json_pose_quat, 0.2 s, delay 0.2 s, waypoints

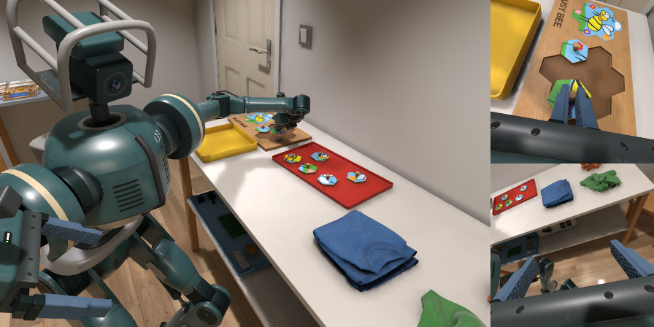R 302 -291 1080, 45 63 -63, 77 -63 -9, 110. L 169 735 833, -57 44 -69, 60 80 1, 11. Base. Camera 618 -479 1409, -39 77 -50, 90 44 -3
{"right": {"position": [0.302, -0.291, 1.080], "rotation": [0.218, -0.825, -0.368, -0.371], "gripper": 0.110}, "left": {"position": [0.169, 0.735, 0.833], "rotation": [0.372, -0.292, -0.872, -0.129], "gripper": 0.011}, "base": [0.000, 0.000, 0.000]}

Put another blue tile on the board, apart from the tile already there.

{"left": {"position": [0.156, 0.741, 0.812], "rotation": [0.385, -0.195, -0.898, -0.085], "gripper": 0.000}}
